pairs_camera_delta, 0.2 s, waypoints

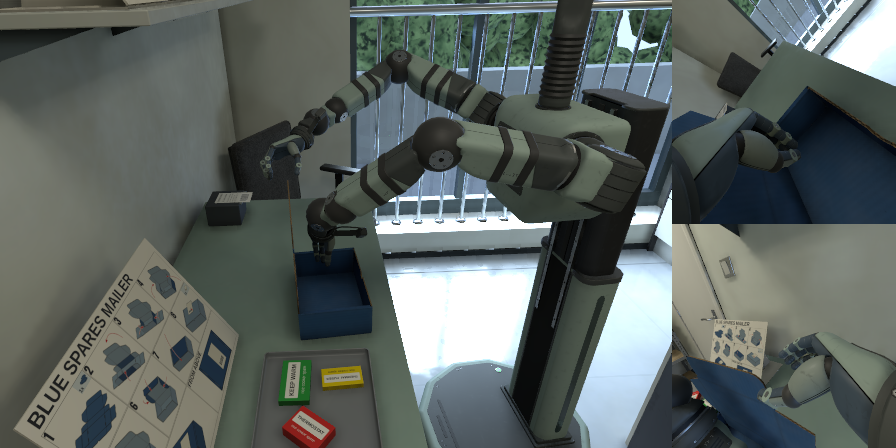R -126 -126 1046, 11 85 -51, -98 2 -18, 50, tips 13 8 105, 17 71 106, 3 71 105, -10 71 102. L -22 88 1084, 3 88 47, 12 47 -88, 1, tips 13 -30 104, 17 -42 105, 3 -45 105, -11 -46 102. Base. Camera 693, -2 -88 -48

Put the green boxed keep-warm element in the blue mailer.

R: position x=+0 y=+0 z=+1 grip=+1 thumb thumb_x=+0 thumb_y=+0 thumb_z=+0 index index_x=+0 index_y=+0 index_z=+0 middle middle_x=+0 middle_y=+0 middle_z=+0 ring ring_x=+0 ring_y=+0 ring_z=+0 | L: position x=+0 y=+0 z=+0 rotation rx=+0.0 ry=-0.1 rz=-0.1 grip=-1 thumb thumb_x=+0 thumb_y=-5 thumb_z=+0 index index_x=+0 index_y=+0 index_z=+0 middle middle_x=+0 middle_y=+3 middle_z=+0 ring ring_x=+0 ring_y=+4 ring_z=+0 | base forward=+0 left=+0 turn_left=+0.0
